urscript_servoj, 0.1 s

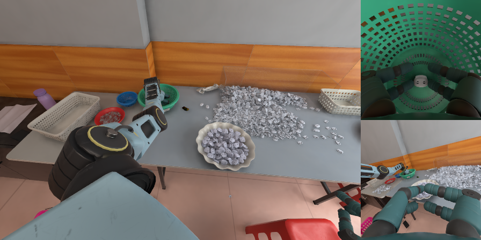R joints 1 2 10 128 82 -84 53, 430 -81 972, 34 94 -8, 91 -35 -23, 0, tips 1 0 132, 19 13 106, -19 13 105, -19 -13 105. L joints 45 29 61 41 -19 -61 72, 476 721 710, 34 33 -88, 70 -71 0, 23, tips 19 19 110, 19 -20 110, -19 -20 110, -19 20 110. Torso joints 608. Camera 104 64 1309, 44 54 -72, 77 -64 0
servoj([0.0095, 0.0377, 0.1695, 2.2259, 1.4299, -1.4584, 0.9200]) # right
rq_move(255) # right
set_thumb([0.001, 0.000, 0.132]) # right
set_index([0.019, 0.013, 0.106]) # right
set_middle([-0.019, 0.013, 0.105]) # right
set_ring([-0.019, -0.013, 0.105]) # right
servoj([0.7885, 0.5076, 1.0715, 0.7163, -0.3248, -1.0585, 1.2495]) # left
rq_move(203) # left
set_thumb([0.019, 0.019, 0.110]) # left
set_index([0.019, -0.020, 0.110]) # left
set_middle([-0.019, -0.020, 0.110]) # left
set_ring([-0.019, 0.020, 0.110]) # left
set_torso([0.608])

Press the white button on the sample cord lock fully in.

servoj([0.0404, 0.0409, 0.1528, 2.1873, 1.4406, -1.4751, 0.9713]) # right
set_middle([-0.019, 0.013, 0.106]) # right
set_ring([-0.019, -0.013, 0.106]) # right
servoj([0.7901, 0.5112, 1.0709, 0.7061, -0.3256, -1.0529, 1.2513]) # left
rq_move(218) # left
set_thumb([0.019, 0.016, 0.109]) # left
set_index([0.019, -0.017, 0.109]) # left
set_middle([-0.019, -0.017, 0.109]) # left
set_ring([-0.019, 0.017, 0.109]) # left
